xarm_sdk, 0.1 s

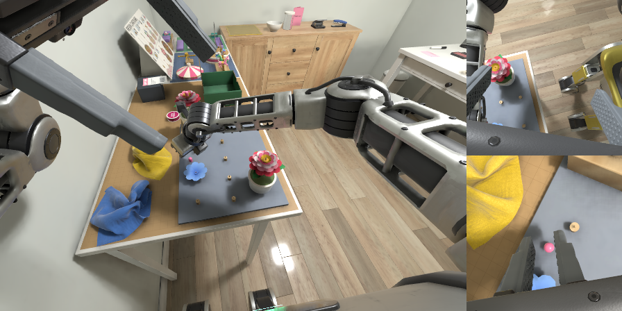R 527 79 67, 39 33 -86, 64 -77 0, 22. L 268 13 419, -13 -63 -76, -91 38 -17, 110. Base. Camera 117 -12 493, 65 -10 -76, -15 -99 0
right.set_servo_cartesian([526.7, 79.2, 66.7, -179.9, -30.9, 39.9])
right.set_gripper_position(173)
left.set_servo_cartesian([267.9, 12.5, 419.4, -167.8, -38.6, -120.6])
left.set_gripper_position(850)
base.move(0.0, 0.0, 0.0)

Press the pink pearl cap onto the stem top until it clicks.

right.set_servo_cartesian([526.9, 78.9, 66.1, -179.9, -31.1, 40.0])
